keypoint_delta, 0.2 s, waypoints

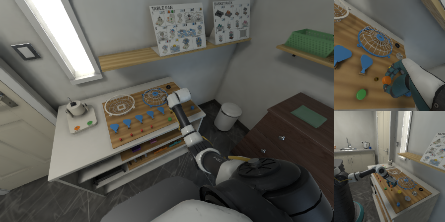R 57 621 597, -1 100 0, -16 0 99, 19, tips 15 28 124, 23 63 125, 6 62 125, -10 42 56, -22 42 51. Base. Head -26 47. Camera 705, 0 74 67, 100 -1 0

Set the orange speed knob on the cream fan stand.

R481505517493500515507500487t501512496i499493498m500495498r500500501l500500500 B500500500
